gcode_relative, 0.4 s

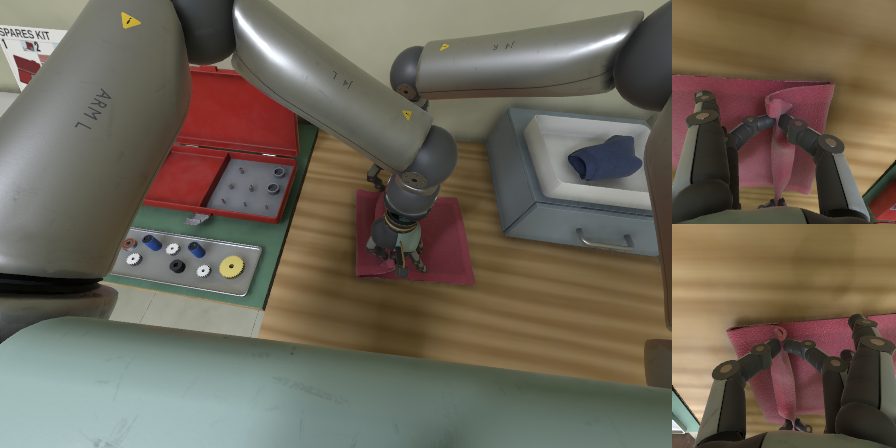R 582 -75 48, 0 1 -100, 2 -100 -1, 0, tips 0 -12 143, 23 78 145, 0 6 142, -23 78 145. L 386 -76 45, -1 1 -100, -2 100 1, 1, tips 0 2 143, 23 -83 143, 0 -17 143, -23 -78 145. Base. Camera 124 6 585, 52 6 -85, 11 -99 0

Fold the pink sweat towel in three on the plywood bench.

T1 G91 G1 X0.2 Y-10.3 Z-12.1 A0.0 B0.0 C0.0 S0.0
T2 G91 G1 X0.4 Y-9.8 Z-10.9 A-0.1 B-0.3 C0.0 S0.0
